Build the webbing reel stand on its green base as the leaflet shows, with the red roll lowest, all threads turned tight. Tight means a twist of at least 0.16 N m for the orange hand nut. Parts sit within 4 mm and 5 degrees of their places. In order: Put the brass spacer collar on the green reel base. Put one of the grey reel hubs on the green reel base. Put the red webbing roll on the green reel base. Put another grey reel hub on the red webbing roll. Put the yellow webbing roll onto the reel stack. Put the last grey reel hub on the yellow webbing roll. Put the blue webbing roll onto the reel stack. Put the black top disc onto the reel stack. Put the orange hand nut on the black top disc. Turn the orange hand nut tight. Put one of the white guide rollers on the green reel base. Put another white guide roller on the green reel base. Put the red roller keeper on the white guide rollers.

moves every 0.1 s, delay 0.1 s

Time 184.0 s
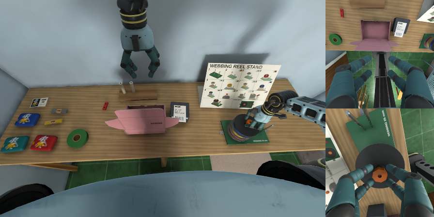C560 R619663321501600500481501402027t519479631i519521631m481522631r481479631e623563259 L484578330501599488600500505036t518526631i519474631m481474631r481526631e431504283

R499499499499430499500
R499499499499430499500
R499499499499430500500
R499499499499429500500
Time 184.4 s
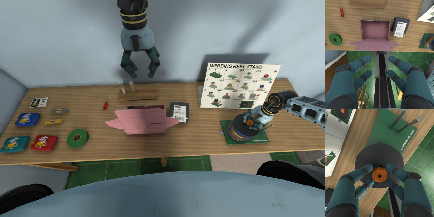C560 R619663321502600500557499418027t519479631i519521631m481522631r481479631e623563259 L484578330501599488600500505036t518526631i519474631m481474631r481526631e431504284

R499499499499429500500
R499499499500429499500
R499499499500430499500
R499499498500430499500
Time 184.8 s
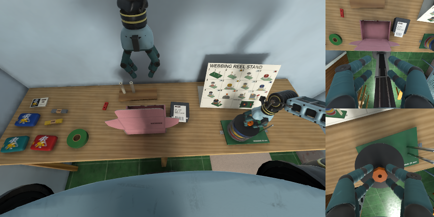C560 R619663321502600500599499485027t519479631i519521631m481522631r481479631e623563259 L484578330501599488600500505036t518526631i519474631m481474631r481526631e431504284

R499499498499430500500
R499499499499429500500
R499499499499429500500t500504500i500495500m500496500r500505500
R499499499499429499500
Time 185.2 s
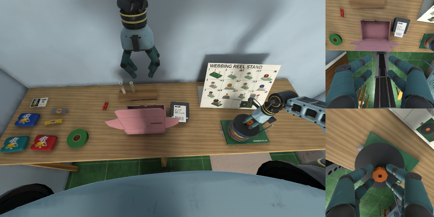C560 R619663321501600500586499552027t519479631i519521631m481522631r481479631e623563259 L484578330501599488600500505036t518526631i519474631m481474631r481526631e431504284

R499499499500432499500t500504500i500495500m500496500r500505500
R499499499500444499500t500504500i500495500m500496500r500505500
R499499499500459500500t500504500i500495500m500496500r500505500
R499499499500476500500t500504500i500495500m500496500r500505500
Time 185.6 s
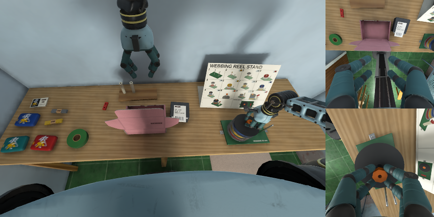C560 R618663321502600501520499598016t519484631i519516631m481517631r481484631e623563259 L484578330501599488600500505036t518526631i519474631m481474631r481526631e431504284

R499499499500488500500t500504501i500501500m500496501r500500499
Rt500504500m500496500
Rt500505500i500501500m500501500r500499500
Rt500506499
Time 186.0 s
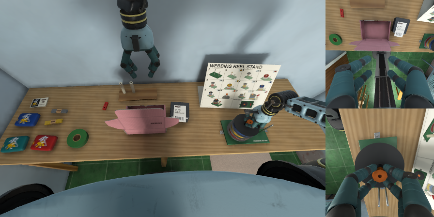C560 R619663321501600501505499600012t519487632i519515631m481514632r481485631e623563259 L484578330501599488600500505036t518526631i519474631m481474631r481526631e431504284

Rt500506499
R499499499500505500500t500507500
R499499499500513500500t500502499i500497499m500498499r500502499
R499499499500521500500t499507496i500488496m500489496r500511496
R499499500500525500500t499512493i500480491m500480491r500520491
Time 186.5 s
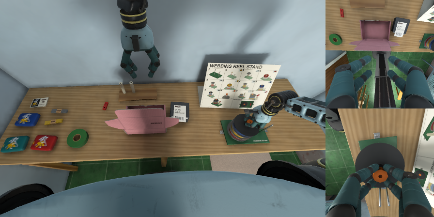C560 R618663321501600501509499600008t519491632i519515631m481516631r481485631e623563259 L484578330501599488600500505036t518526631i519474631m481474631r481526631e431504284

R500499499500527500500t499515491i500476488m500475488r500524488
R500498499501528500500t500512494i500482491m500480491r500519491
R499498499501528500500t499509496i500487494m500485494r500514494
R499498499501528500500t499509496
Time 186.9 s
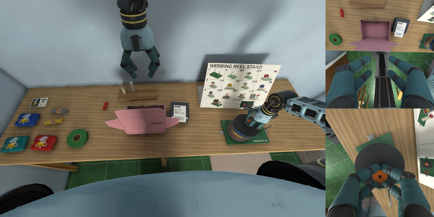C560 R618664321501600500538499592000t519494630i519510630m481511630r481490630e623563259 L484578330501599488600500505036t518526631i519474631m481474631r481526631e431504283

R499498499500527500500
R499498499500527500500
R499498499500527500500
R499498499501527500500
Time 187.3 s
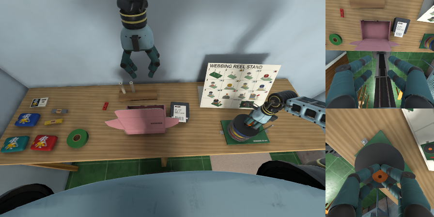C560 R618664321501600500565499576000t520493630i519510630m481511630r481490630e623563259 L484578330501599488600500505036t518526631i519474631m481474631r481526631e431504283

R499498498501528500500
R499498498501528500500
R499498498501528500500
R499498498500527500500
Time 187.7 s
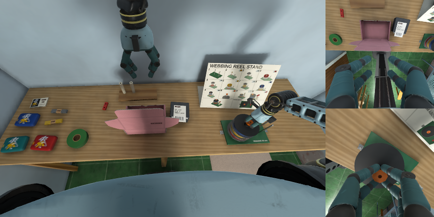C560 R618664321502600500585498552000t520493630i519510630m481511630r481490630e623563258 L484578330501599488600500505036t518526631i519474631m481474631r481526631e431504283

R499498498500527500500
R499498498501527500500
R499498498501527500500t499511495i500484492m500483492r500516492
R499498498501527500500t499512494i500482491m500481491r500518491
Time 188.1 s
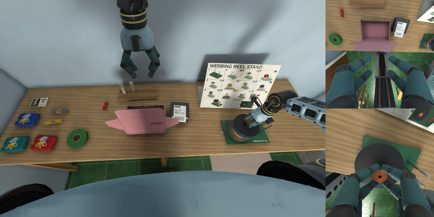C560 R618664321502600500597498523000t520493630i519510630m481511630r481490630e623563258 L484578329501599488600500505036t518526631i519474631m481474631r481526631e431504283

R499498498501527501500t499514493i500480489m500479489r500521489
R499498498501528500500
R499498498501528500500e500498503
R499497498500527500500i500480489
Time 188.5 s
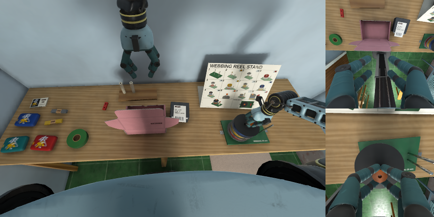C560 R618664321501600501600499492000t520494630i519510630m481510630r481490630e623563258 L484578329501599488600500505036t518526631i519474631m481474631r481526631e431504283

R499497498500527500500
R499497498500527500500t499511495i500483492m500483492r500517492
R499497498501528500500t499510496i500485493m500486493r500514493
R499497498501528500500t498511495i500483492m500483492r500517492
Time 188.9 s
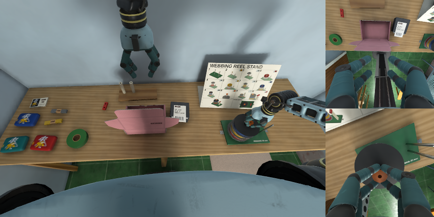C560 R618663321501600500592499462000t520494630i519510630m481510630r481491630e623562259 L484578329501599487600500505036t518526631i519474631m481474631r481526631e431504283

R499498498501528500500t498513493i500480490m500481490r500519490
R499498498500527500500t498514493i500479489m500480490r500521489
R499498498500527500500
R499498498500527500500
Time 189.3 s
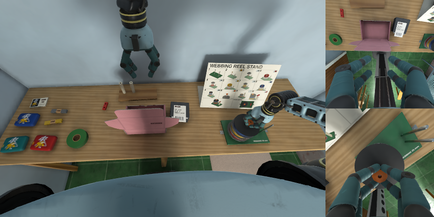C560 R618663321501600500576499435000t520494630i519509630m481510630r481490630e623562259 L484577329501599488600500505036t518526631i519474631m481474631r481526631e430504283

R499498498501527500500
R499497498501527500500
R499497498501528500500
R499498498500528500500
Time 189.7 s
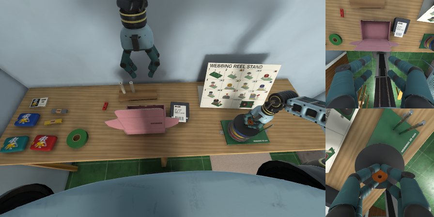C560 R618663321501600501552500415000t520494630i519509630m481510630r481490630e623563258 L484578329501599488600500505036t518526631i519474631m481474631r481526631e431504283

R499498498500528500500
R499497498500527500500
R499497498501527500500
R499497498501527500500
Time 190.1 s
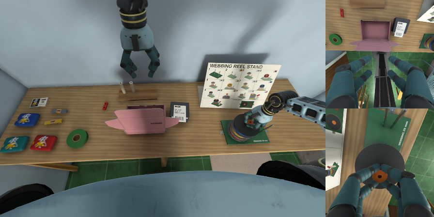C560 R619663321501600500523500403000t520494630i519509630m481510630r481490630e623563258 L484578329501599488600500505036t518526631i519474631m481474631r481526631e431504283

R499497498500527500500
R499497498500527500500
R499497498500528500500
R499497498501528500500
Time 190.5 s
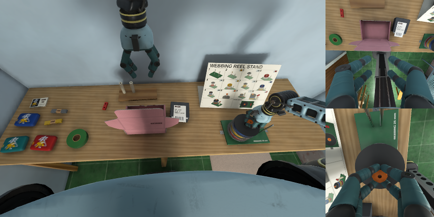C560 R618663321501600500492500400000t520494630i519509630m481510630r481490630e623563258 L484578329501599488600500505036t518526631i519474631m481474631r481526631e430504283

R499497498501528500500
R499497498500527500500
R499497498500527500500
R499497498500527500500
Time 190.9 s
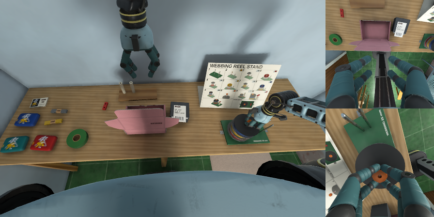C560 R618663321501600501462501408000t520494630i519509630m481510630r481490630e623563258 L484578329501599488600500505036t518526631i519474631m481474631r481526631e430504283

R499497498500527500500
R499497498500527500500
R499497498500528500500
R499497498501528500500
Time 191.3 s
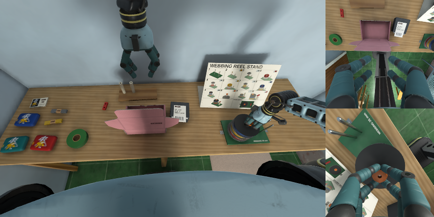C560 R618663320501600500435501424000t520494630i519509630m481510630r481490630e623563258 L484578329501599488600500505036t518526631i519474631m481474631r481526631e430504283

R499497498501528500500
R499497498501527500500
R499497499500527500500
R499497499500527500500
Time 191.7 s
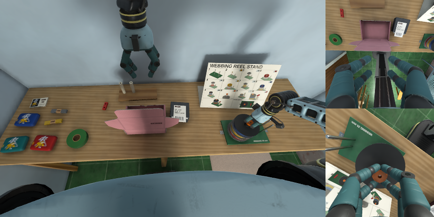C560 R619663320501600501415501448000t520494630i519509630m481510630r481490630e623563258 L484578329501599488600500505036t518526631i519474631m481474631r481526631e430504283

R499497498500527500500
R499497498501527500500t499510496i500486494m500486494r500514494
R499497498501528500500
R499497498501528500500t499511495i500483492m500483492r500517492
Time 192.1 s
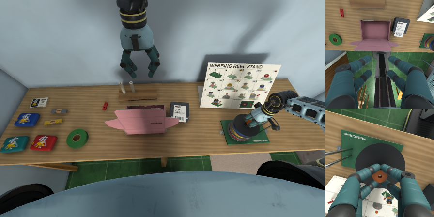C560 R618663321501600500403501476000t520494630i519509630m481510630r481490630e623563258 L484578329501599488600500505036t518526631i519474631m481474631r481526631e430504283

R498498498500523500500i500485493m500485493r500515493
R498498498500514500500i500483492m500483492r500516492
Rt498513494i500481491m500481491r500518491
Rt498514493i500479489m500479489r500521489
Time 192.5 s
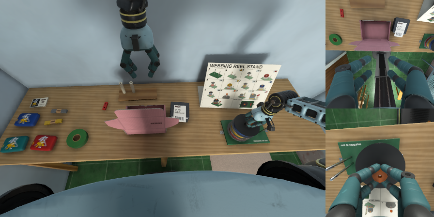C560 R618663321501600500400501503000t520494631i519510630m481511630r481490630e623563258 L484578329501599488600500505036t518526631i519474631m481474631r481526631e430504283

Rt498515492i500478488m500478488r500522488
hold
Rt499514492
Rt499508496i500486493m500486493r500514493
Rt499495499i500500498m500500498r500500498
Rt499485501i500510501m500510501r500490501
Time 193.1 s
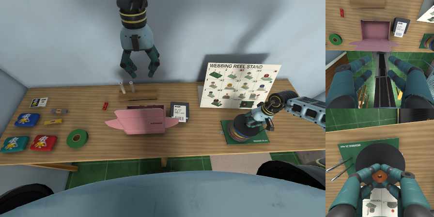C560 R618663321501600500400501505000t520494630i519510630m481510630r481490630e623563258 L484578329501599488600500505036t518526631i519474631m481474631r481526631e430504283

Rt499485501i500512501m500511501r500489501
Rt499485501i500513501m500512501r500489501
Rt499494500m500509501r500491500
Rt499499500i500503500m500503500r500497500
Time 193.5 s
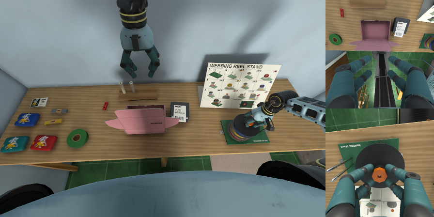C560 R618663321501600500400501505028t519478631i519521631m481521631r481479631e623563258 L484577330501599488600500505036t518526631i519474631m481474631r481526631e431504283

R500499500500499500500t500502500i500499500m500499500r500501500
R499499500500492500500t500502500r500502500
R499499500500482500500
R499499499500463500500
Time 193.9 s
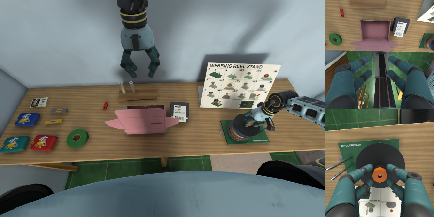C560 R619663321501600500400501500027t519479631i519522631m481522631r481478631e623563258 L484578330501599488600500505036t518526631i519474631m481474631r481526631e431504283

R499499499500447499500
R499499498500436499500
R499499499499432499500
R499499499499430499500
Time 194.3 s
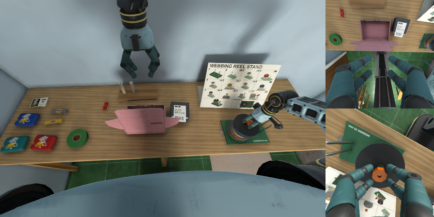C560 R619663321501600501416501445027t519479631i519521631m481521631r481479631e623563258 L484578330501599488600500505036t518526631i519474631m481474631r481526631e431504284

R499499499499429499500
R499499499500429499500
R499499498500429500500
R499499498500429500500
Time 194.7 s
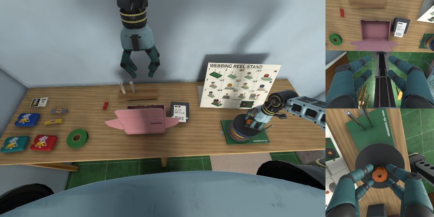C560 R618663321502600500481501402027t519479631i519521631m481521631r481479631e623563258 L484578330501599488600500505036t518526631i519474631m481474631r481526631e431504283

R499499499499429499500
R499499499499429499500
R499499499499430499500
R499498499500430500500
